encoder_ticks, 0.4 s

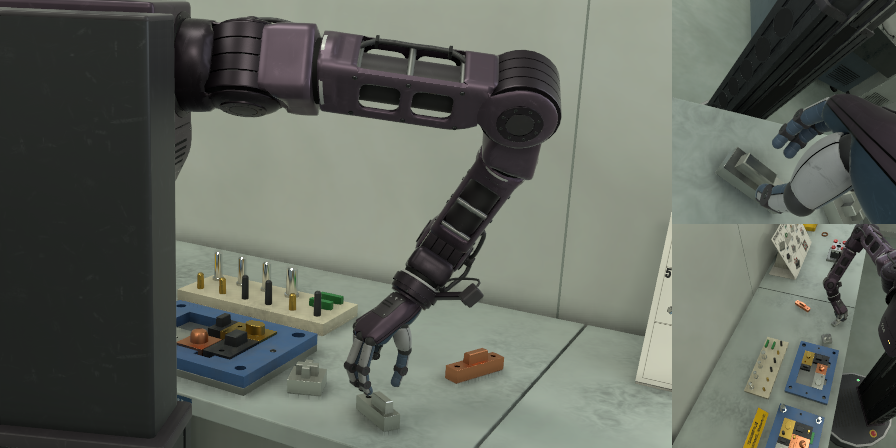R joints 66 91 -123 113 110 -51 -126, 151 -330 877, 0 0 -100, -58 82 0, 33, tips 13 16 104, 20 62 105, 5 62 106, -8 34 56, -18 33 50. Torso joints 779. Base. Camera -949 -392 1371, 96 11 -25, 13 -99 3
2795,3085,650,3333,3302,1470,612,33,13,16,104,20,62,105,5,62,106,-8,34,56,-18,33,50,779,0,0,2048

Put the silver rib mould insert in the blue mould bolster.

2784,3066,642,3314,3311,1490,602,24,13,21,104,20,57,105,5,57,106,-8,34,55,-18,33,50,779,0,0,2048
